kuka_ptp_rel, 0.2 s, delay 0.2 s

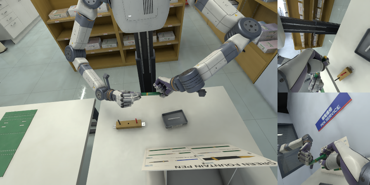R joints 8 39 -47 92 1 39 91, 438 -48 228, -1 99 -10, 83 7 55, 4, tips 17 36 125, 24 60 126, 6 51 123, -10 43 56, -22 42 51. L joints 59 36 -77 92 -69 78 31, 439 44 209, 13 -65 -75, 99 1 16, 0, tips 37 -61 112, 20 -42 62, 5 -40 64, -10 -37 59, -22 -37 55. Torso joints 907. Base. Camera 863 4 755, -64 -7 -76, 2 99 -11

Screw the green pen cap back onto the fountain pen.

R: PTP_REL {A1 0.04, A2 0.25, A3 0.06, A4 -0.13, A5 0.09, A6 0.29, A7 0.15}
R: GRIP(11.8)
R: SET_thumb({thumb_x -0.2, thumb_y -4.7, thumb_z -1.5})
R: SET_index({index_x 0.2, index_y 5.7, index_z -0.6})
R: SET_middle({middle_x 0.0, middle_y 4.8, middle_z -0.1})
